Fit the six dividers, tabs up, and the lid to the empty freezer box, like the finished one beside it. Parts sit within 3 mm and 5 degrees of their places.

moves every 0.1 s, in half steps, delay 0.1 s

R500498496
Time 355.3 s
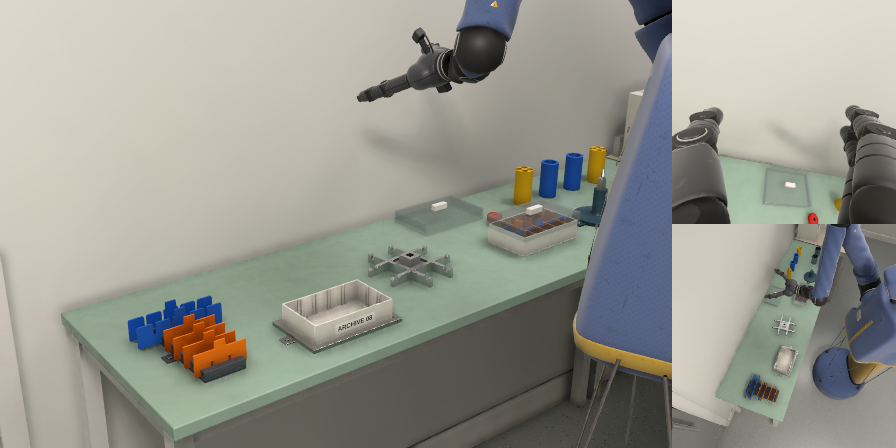C522 R531602712455529585578466552153t500408677i515590678m485590678e592476665

B497502500
B489509500
R503494494 B479517500
B469525500
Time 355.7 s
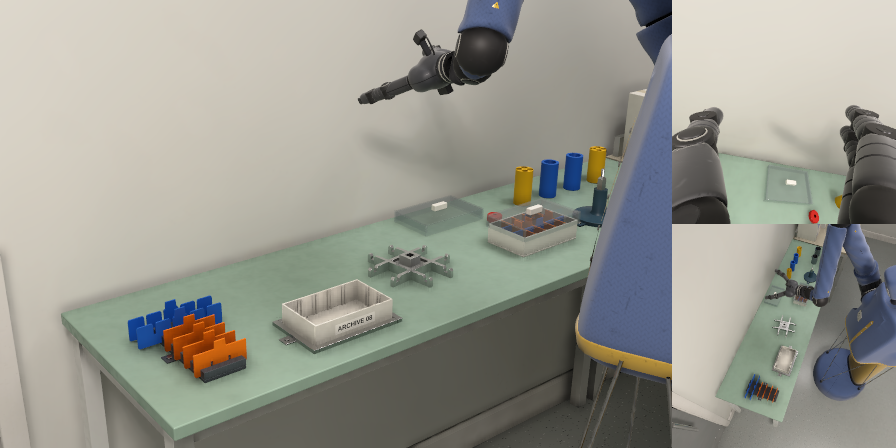C522 R532602710455529585578467553153t500408677i515590678m485590678e593476663

B461531500
B455535500
B452538500
B453538501
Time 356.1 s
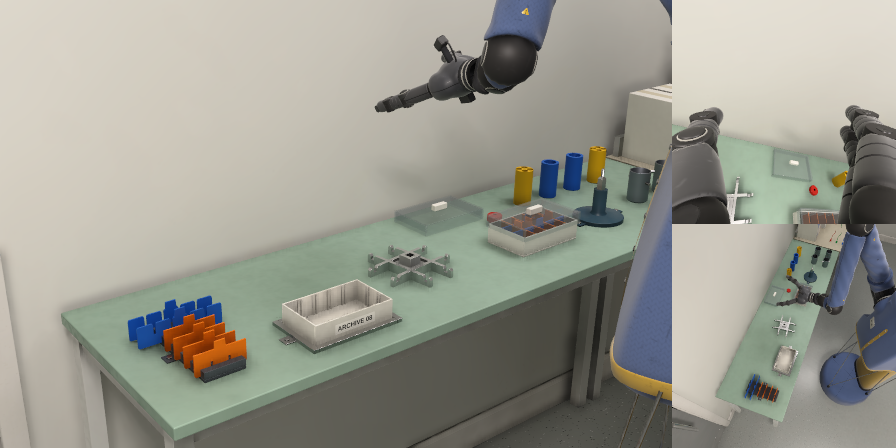C522 R540601686455528585578466552153t500408677i515590678m485590678e600475643

B454536501
B459532500
B467527500
B476519500
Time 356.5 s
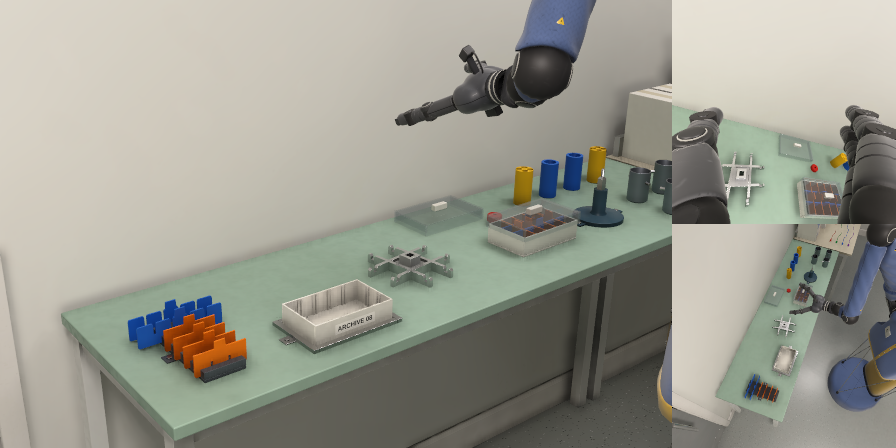C522 R548601664455528585578466552153t500408677i515590678m485590678e609476620

B486511500
hold
hold
hold
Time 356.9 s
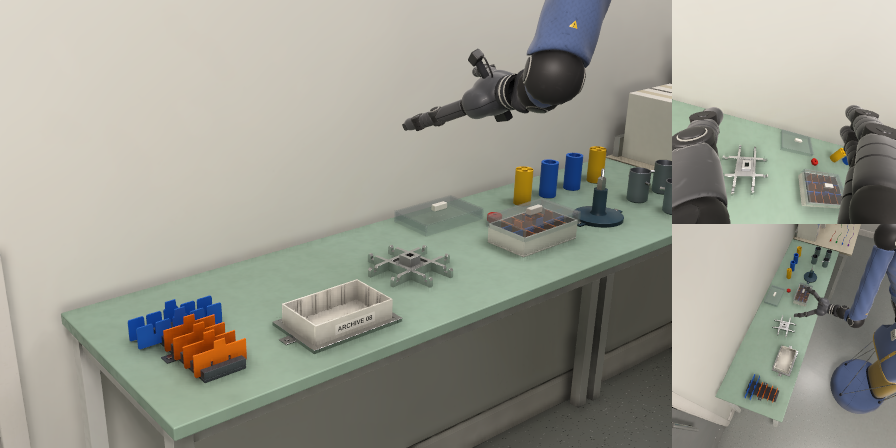C522 R550602659455529585578466553153t500408677i515590678m485590678e611476613

hold
hold
hold
hold
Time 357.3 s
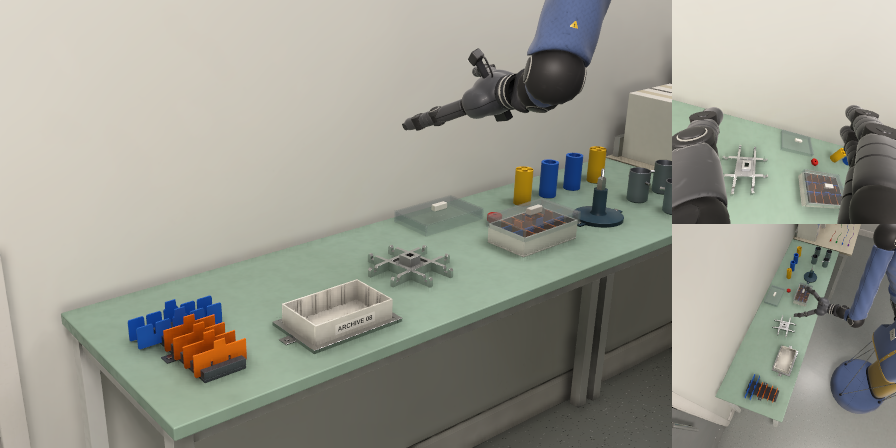C522 R550601658455529585578466553153t500408677i515590678m485590678e612476612

hold
hold
hold
R485504488495500506500t500507500i500493500m500493500e495500493
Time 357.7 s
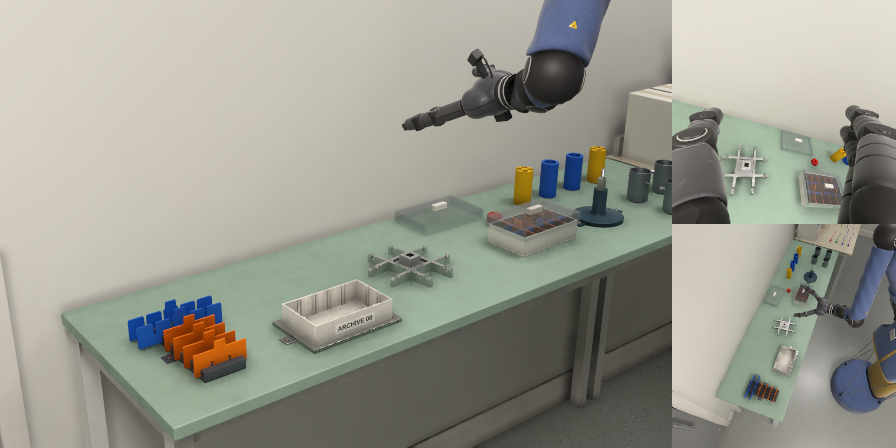C522 R550602659455529585578466553153t500408677i515590678m485590678e611476612

R466514478487500511500t500512500i500488500m500488500e491502491
R443526466478500518500t500511500i500489500m500489500e487510511
R424536458469502525500t500509499i500490499m500490499e482522532
R410544454463502528500t500507499i500489499m500489499e483530544
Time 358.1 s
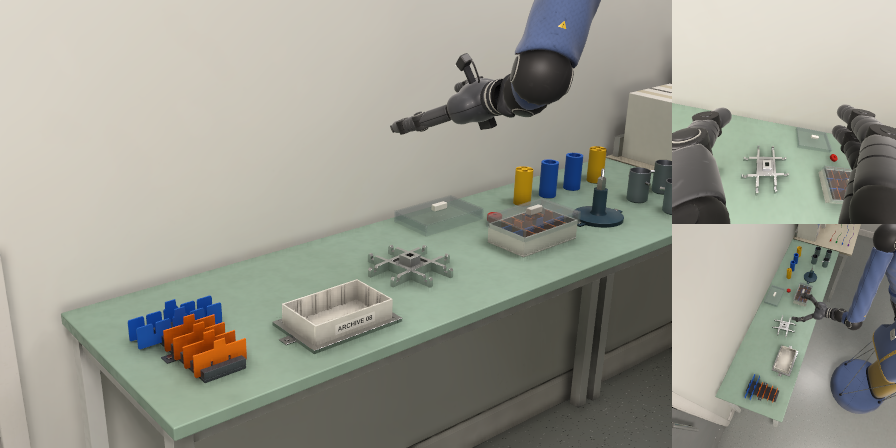C522 R541606654453534581581481555136t500420677i515578679m485578679e609476610

R403548449459502530500t500506500i500489500m500489500e481540562
R405544448459504530500t500506500i500488500m500488500e479550584
R409542450459506528500t500507500i500487500m500487500e479554582
R409546452455506527500t500508500i500488500m500488500e480552572
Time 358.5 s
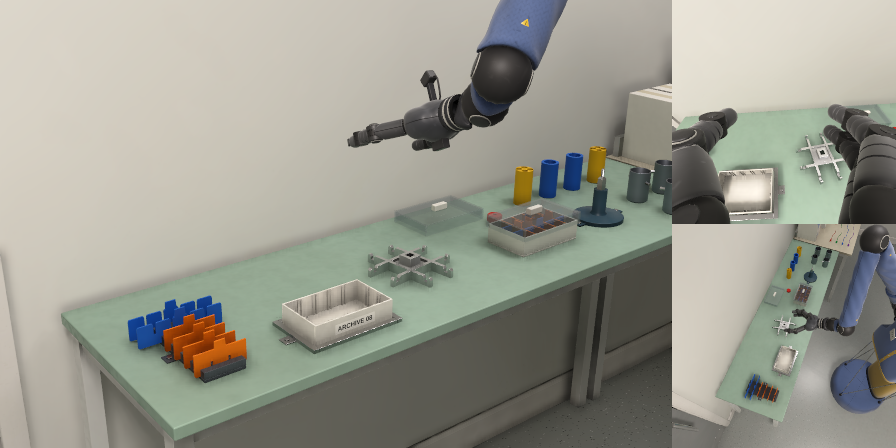C522 R520617643447545572584516552114t500428677i515564678m485564678e604484620

R405546450453508527500t500508500i500488500m500488500e481554568
R405546450451510527500t500508500i500488500m500488500e478560570
R403548449449512527500t500509500i500488500m500488500e478566572
R405546451447512524500t500510500i500488500m500488500e480570574
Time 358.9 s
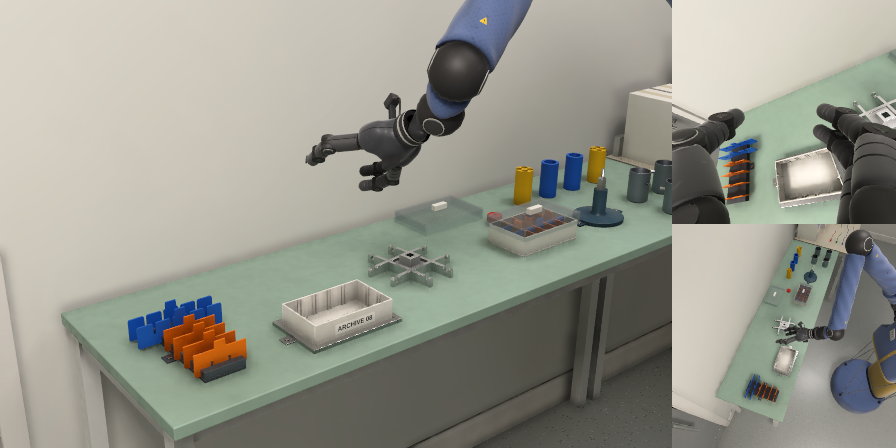C522 R496629631442558557580552530087t500439677i515548678m485548678e596499635

R406546454445514522500t500510500i500488500m500488500e482576574
R408544456443516522500t500509500i500488500m500488500e482580573
R408544458442518520500t500511500i500488500m500488500e482586571
R412540460442520516500t500512500i500488500m500488500e483588567
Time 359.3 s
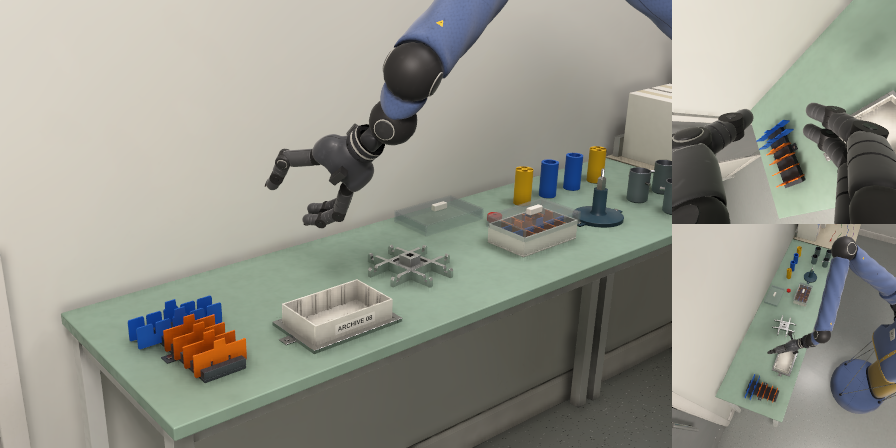C522 R477638623438567541573568499064t500449677i515536678m485536678e592510645

R417538463442522514500t500512500i500488500m500488500e483590561
R419536465442522512500t500512500i500488500m500488500e484590557
R425534472445522508500t500512500i500489500m500489500e484590551
R428530476443524506500t500512500i500495500m500495500e485592547
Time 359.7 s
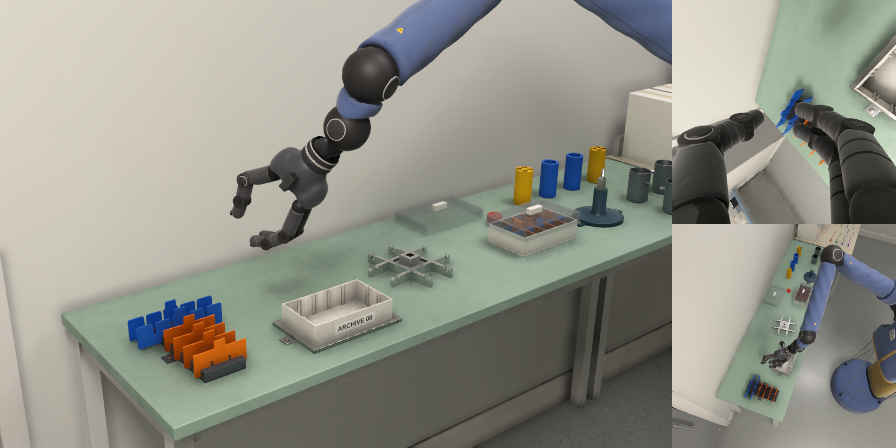C522 R459647616438575522563565457036t500464677i515522678m485522678e588527655

R430528476443524504500t500513500i500496500m500496500e486592541
R434526481444526500500t500513500
R437526485444526498500t500504499i500495499m500495499
R439522489446526494500t500502500i500499500m500499500
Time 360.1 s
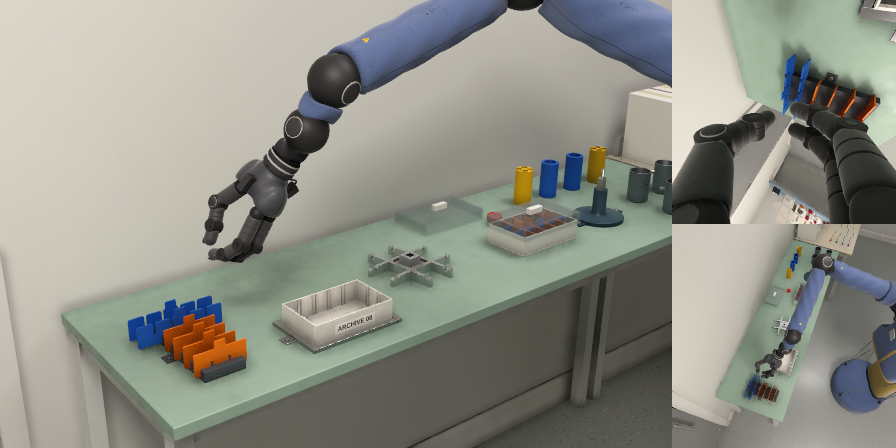C522 R443654611440580502551540424015t500479677i515517678m485517678e584545662

R442520494445528492500t500504499i500497499m500497499
R446516496447528490500t500513496i500493497m500493497
R449514503449528486500t500501500i500501500m500501500
R451512507450528482500t500499501e475574491
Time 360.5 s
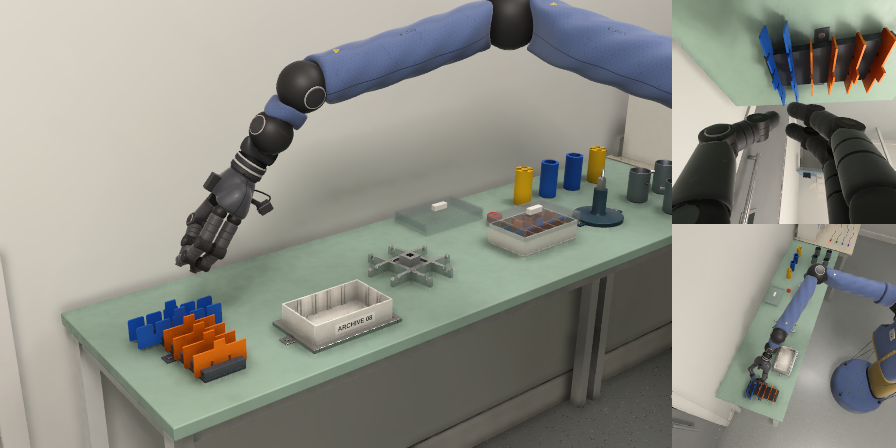C522 R431658610444581481534502406003t500486675i515511676m485511676e580563666

R455510509450528481500e473566485
R460506514454526481500
R466504516458524479500
R474502513469518485500
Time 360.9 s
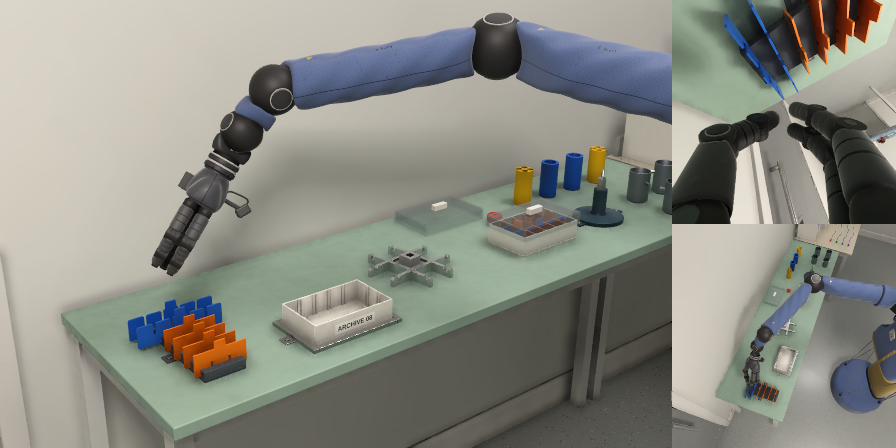C522 R421660613450578463512463408011t500483676i515515678m485515678e574576663

R485500508481512490500
R494496503488506495500
R498496500496502498500
hold
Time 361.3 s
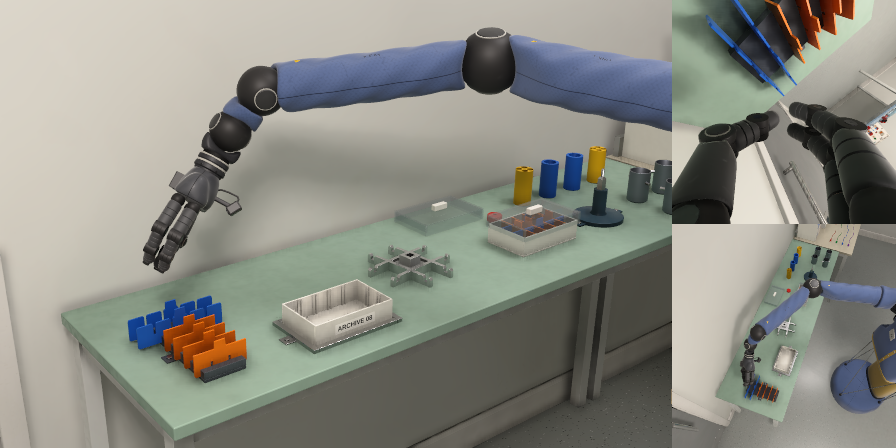C522 R418661615453576455501450413011t500483676i515515678m485515678e571583660

hold
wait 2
R502496496
R503494494
hold
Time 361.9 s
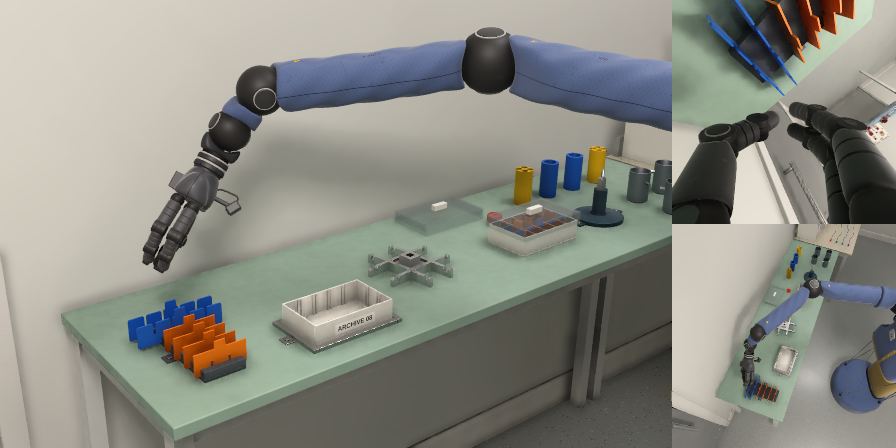C522 R418661615453576456501450413011t500483676i515515678m485515678e570582659

hold
hold
R506526497
R512554497
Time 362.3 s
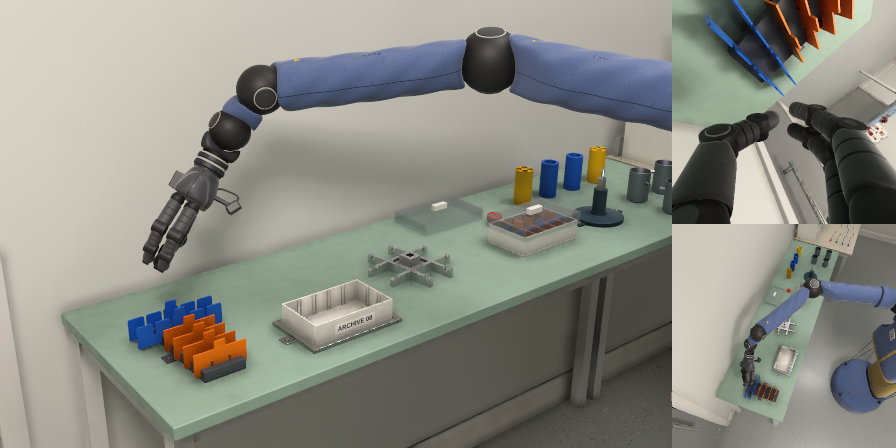C522 R418661615453576456501450413011t500483676i515515678m485515678e570582659

R514568498500498500500
R510560499
R506544499
R504530496
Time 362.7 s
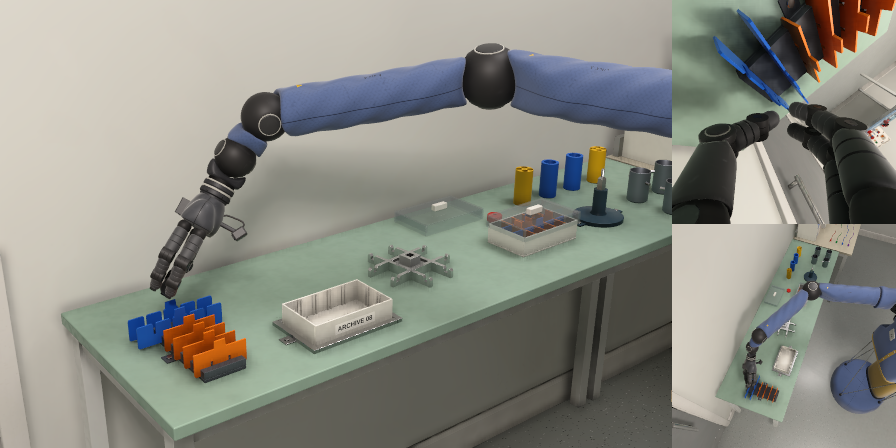C522 R420675615453576455502450413011t500483676i515515678m485515678e571590661

R502518496
R502516498
hold
hold
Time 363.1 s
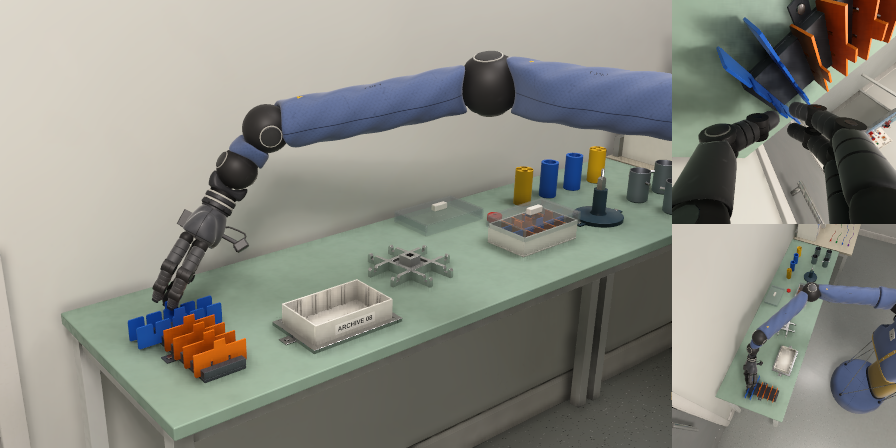C522 R421680615453576455502450413011t500483676i515515678m485515678e571594661

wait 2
R502500498t500505500i500496500m500496500
R502502498
Rt500505500i500496500m500496500
Rt500505500i500496500m500496500
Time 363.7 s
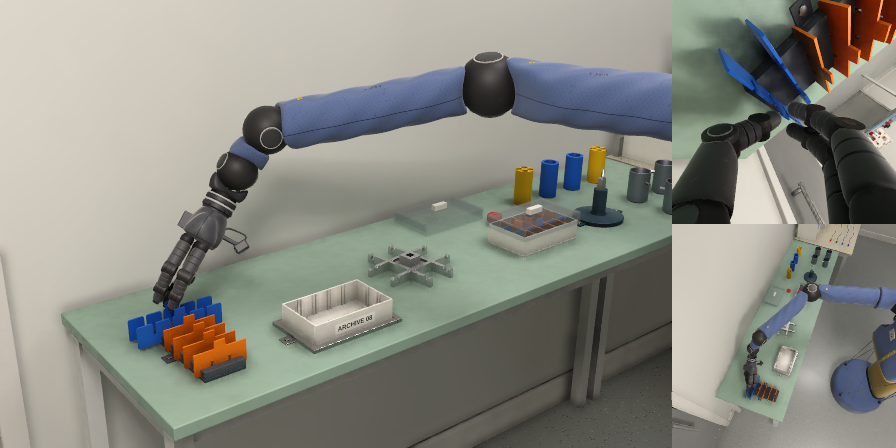C522 R421680615453576455502450413004t500487676i515513678m485513678e571594661

Rt500505500i500496500m500496500
Ri500496500m500496500
Rt500502499i500498499m500498499
R500496498t500504498i500497499m500497499
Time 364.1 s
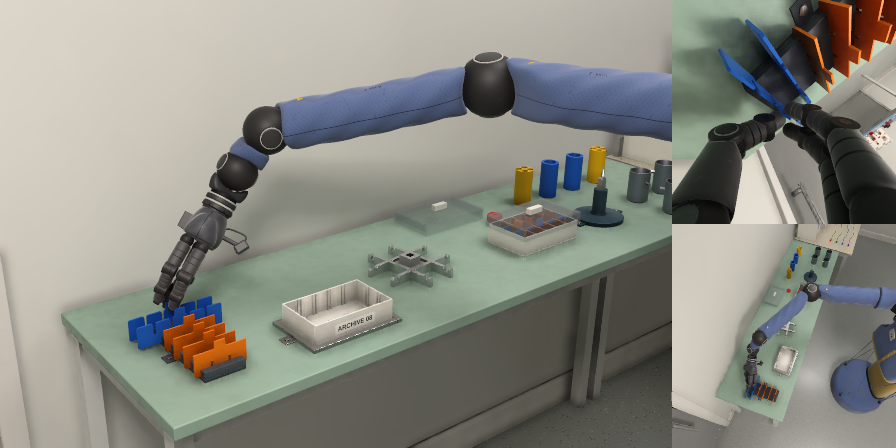C522 R421680615453576455502450413000t500491677i515510678m485509678e571594661

R500488498t500505497i500496498
R502474496t500505498m500497499
R506456497e500474502
R516440500
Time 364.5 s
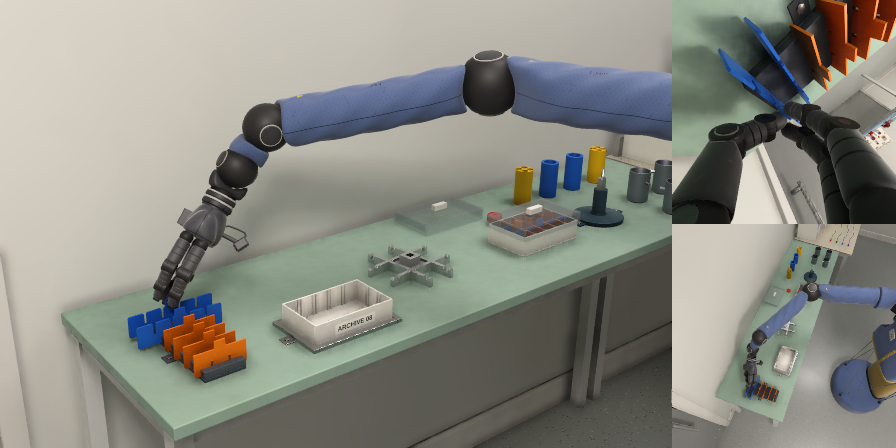C522 R421678615453576455502450413000t500492676i515509678m485507677e572593661

R550430503i500496498
R588432507
R613450514
R623468513e596490583
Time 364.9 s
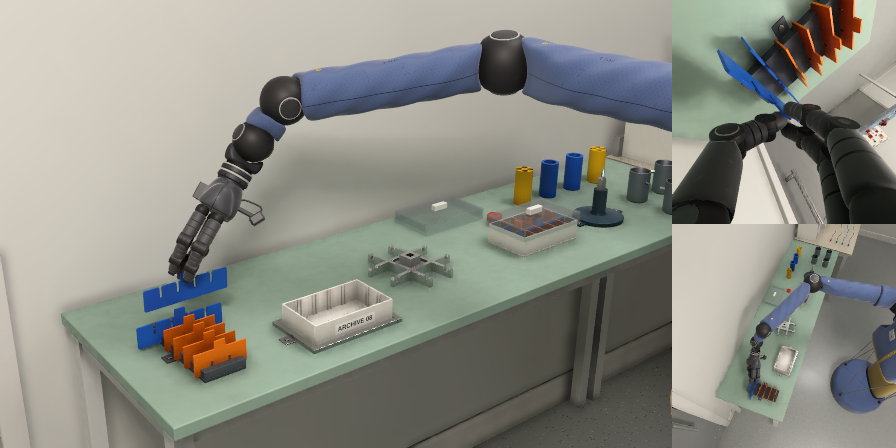C522 R431664616453576456502451413000t500493676i515509677m485507677e582585672

R625480514e597494575
R625482512e599496569
R627484512e602498563
R627484512e602500557
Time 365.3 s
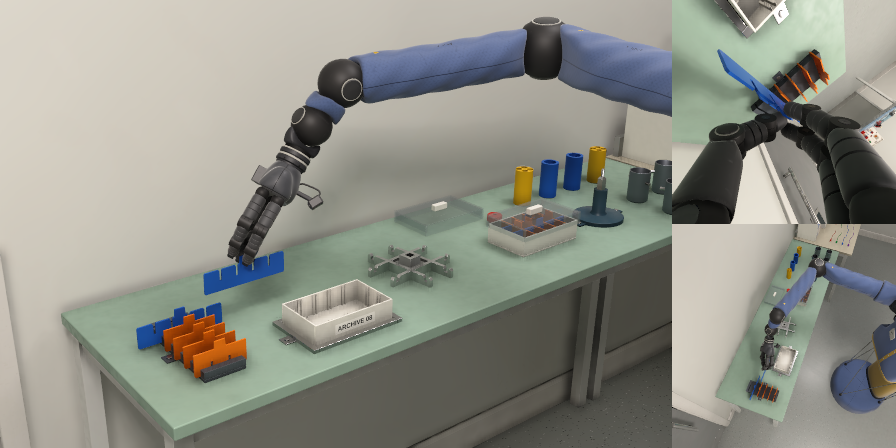C522 R462659620452576456502451413000t500493676i515509677m485507677e611582692

R627494514e609504556
R623508513e604512547
R598526509e579518533
R566538505
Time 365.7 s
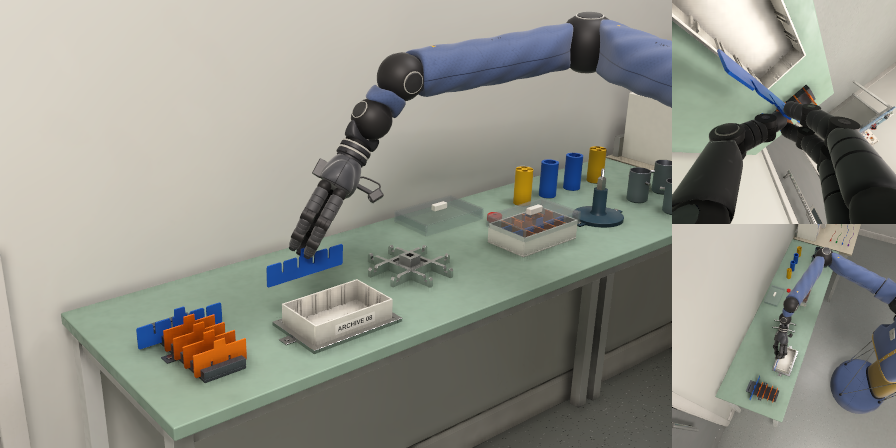C522 R488658623452576456502451413000t500493676i515509677m485507677e632583702

R534542500500500498500
R512532499
R502516496
hold
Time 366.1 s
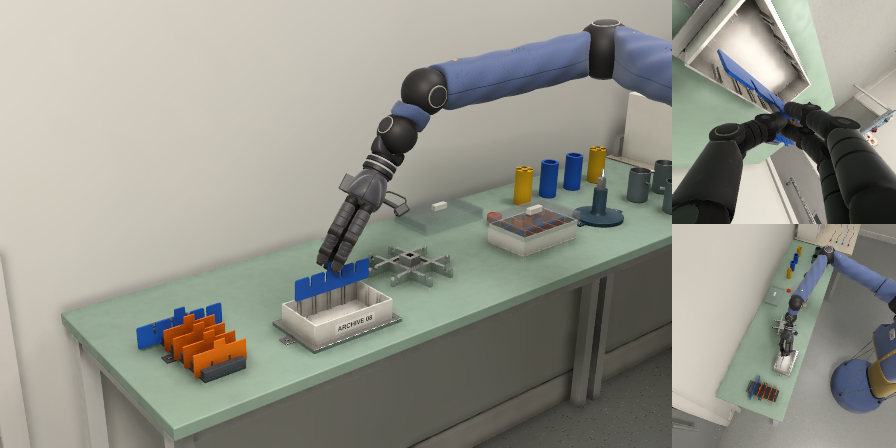C522 R495666624452576456501451413000t500493676i515509677m485507677e636586703

hold
R500502502496500498500
R497506508495502493500
R495508506499502492500
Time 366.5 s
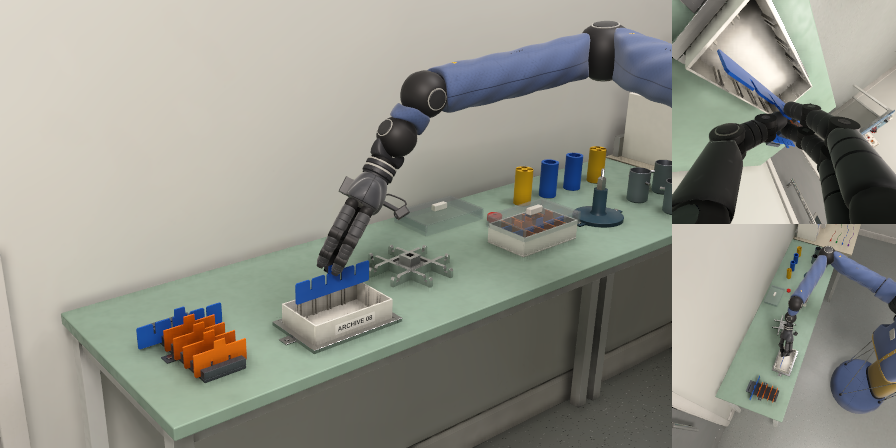C522 R495667625454576455501449414000t500493676i515509677m485507677e635587703

R496506502505500492500
R500508498i500495499
R502506496
R499506494
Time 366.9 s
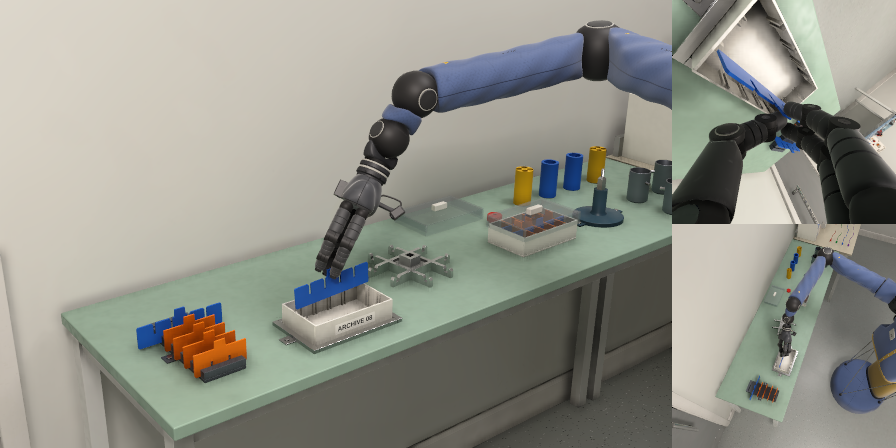C522 R494669625457579456498451413000t500493676i515509677m485507677e633586702

R495504493
R497504494498502502500
R502506498498502504500
R506510501497500506500
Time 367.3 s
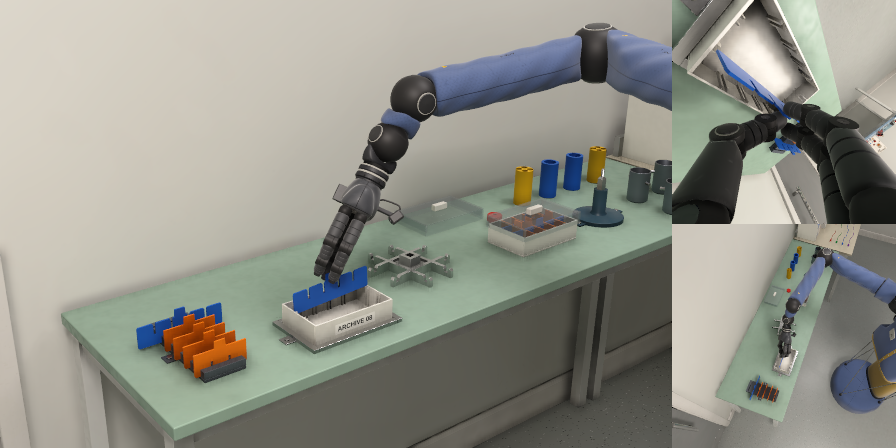C522 R493671625456578456498450413000t500492676i515508678m485506677e632588702

R506514501
R504520500498500502500
R502524498
R502524498e500512502
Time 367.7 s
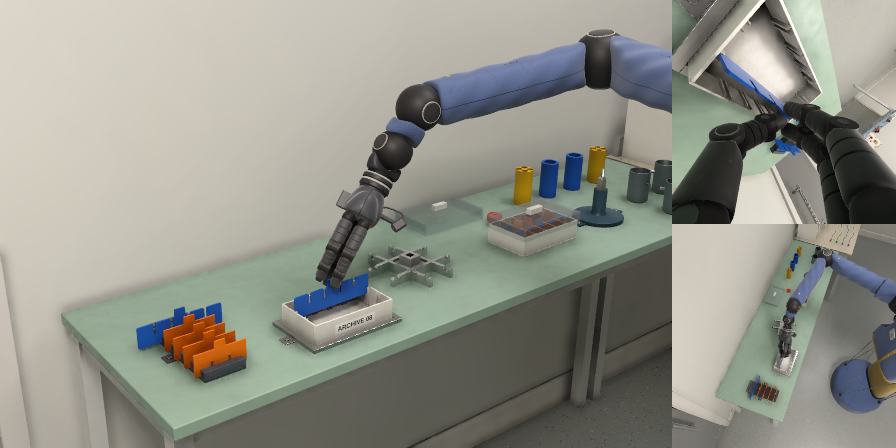C522 R494675625454576454499448414000t500492676i515508678m485506677e635592703

R500520498
R500518496
R502514496
R502506498
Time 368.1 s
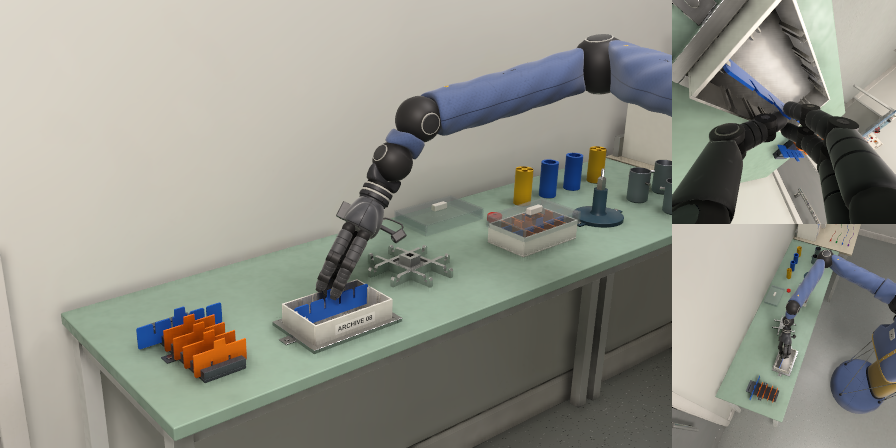C522 R494680625454576454499448415000t500492676i515508678m485506677e634594703

hold
hold
Rt500502499i500496498
R500496498t500501500i500499500m500499500
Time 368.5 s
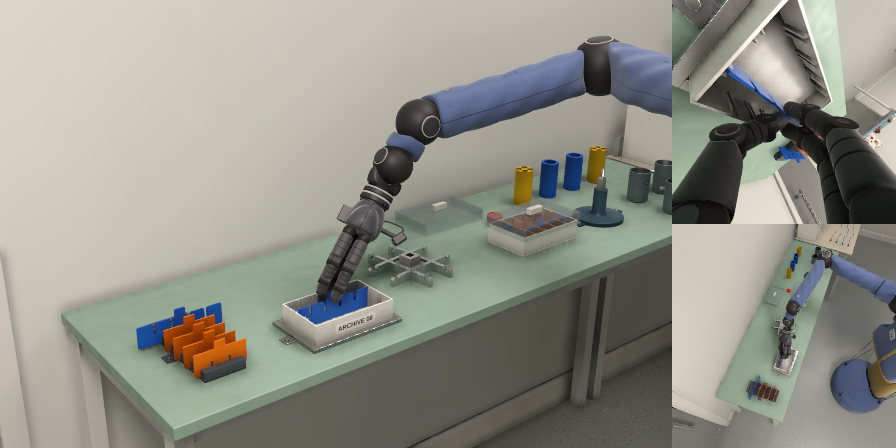C522 R494681625454576454499448415000t500493676i515508678m485507677e634594703

R500494498t500499500i500501500m500501500
Rt500498500i500502500m500502500
R500494496t500497500i500504500m500504500
R500490496t500496500i500505500m500505500
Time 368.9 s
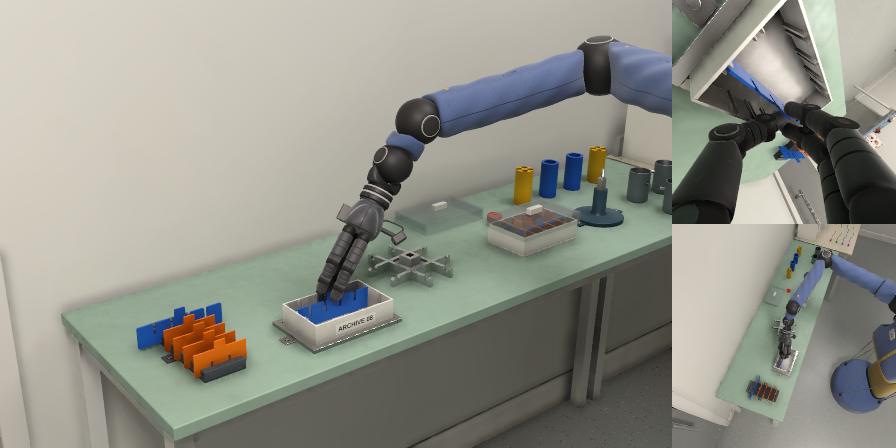C522 R494681625454576454499448415000t500492676i515510678m485507677e634594703

R500484498t500493500i500506500m500506501
R500476498i500504500m500505501
R500466496m500504501
R498454496t500498500
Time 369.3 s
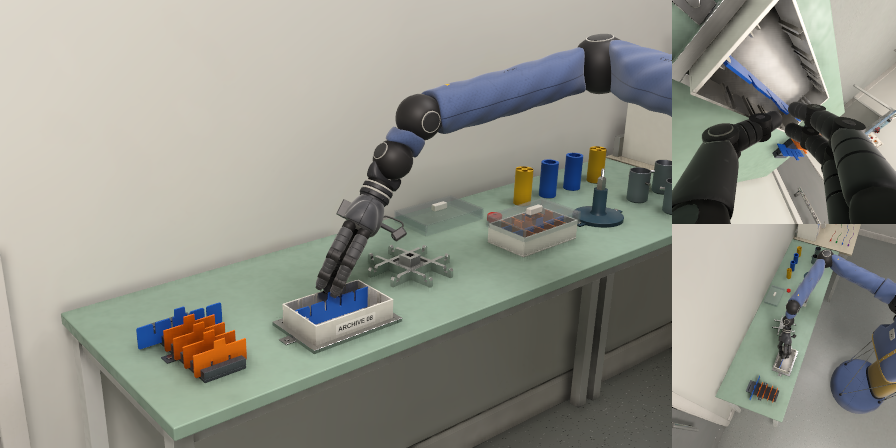C522 R494678625454576454499448415007t500485676i515515678m485513678e635593703

R485440494e488470495
R467434488e471464489
R432444477502498500500e436472475
R397462469e404482459
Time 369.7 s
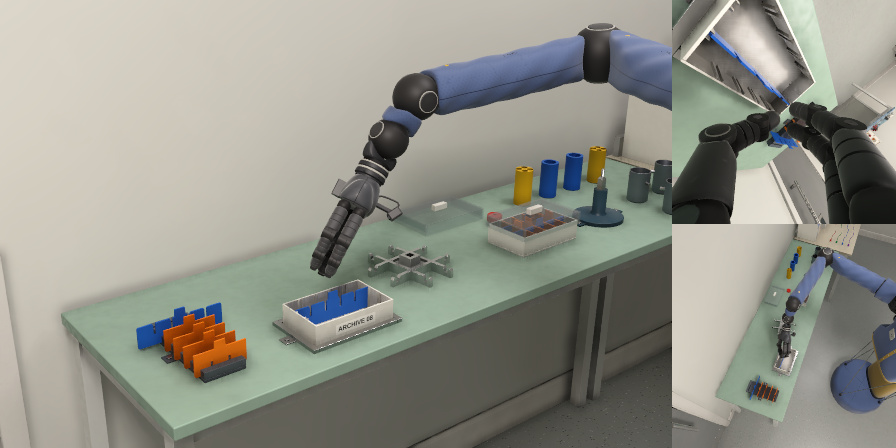C522 R491666624454576454499448415010t500483676i515516678m485515678e632587702

R381486465502500500500e394494452
R379496465502500502500e393500444
R383500467
R381500465504500502500
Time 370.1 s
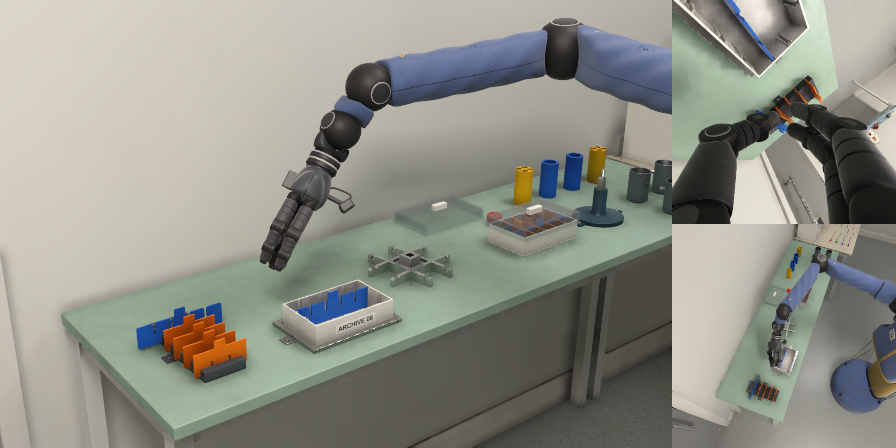C522 R466662618455576454500449414010t500483676i515516678m485515678e610584692

R381506465
R381512463504500504500
R391532468e408520420
R408550474
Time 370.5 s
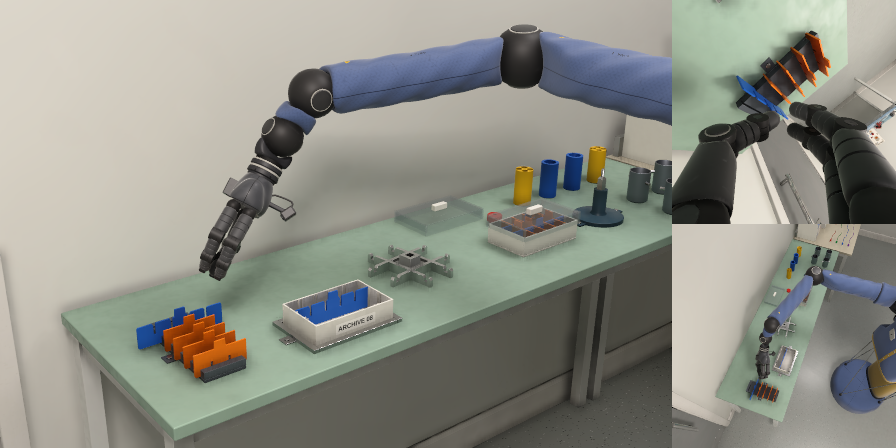C522 R440664611455577455502450414010t500483676i515516678m485515678e587585676

R443558484
R477556491
R496544498
R502528500
